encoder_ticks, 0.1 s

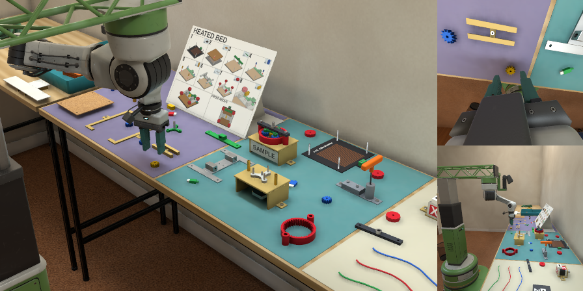R joints -112 89 115 127 -74 -70 -37, 507 237 63, 0 0 -100, 34 -94 0, 42. Torso joints 459. Base. Camera -407 -1126 934, 57 67 -47, 75 -66 -3
773,3064,3358,3487,1206,1249,1622,42,459,0,0,2048

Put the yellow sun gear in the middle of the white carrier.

774,3061,3362,3485,1210,1250,1622,42,459,0,0,2048
